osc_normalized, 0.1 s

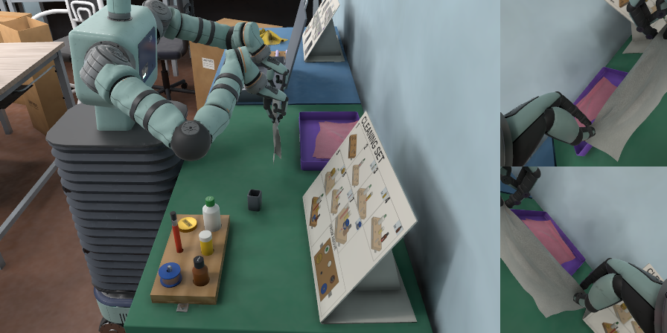R 489 -126 179, 0 0 -100, 100 8 0, 0, tips 11 33 103, 14 45 104, 6 38 53. L 492 69 179, 0 0 -100, -99 11 0, 0, tips 13 -31 104, 14 -45 105, 5 -38 53. Base. Camera 516 -1271 763, -8 84 -54, 100 7 -4

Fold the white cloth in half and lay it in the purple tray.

[0.000, 0.000, 0.000, 0.000, 0.000, 0.000, 1.00, 0.000, 0.000, 0.000, 0.000, 0.000, 0.000, 0.000, 0.000, 0.000, 0.000, 0.000, 0.000, 0.000, 0.000, 0.000, 1.00, 0.000, 0.000, 0.000, 0.000, 0.000, 0.000, 0.000, 0.000, 0.000, 0.000, 0.000, 0.000]
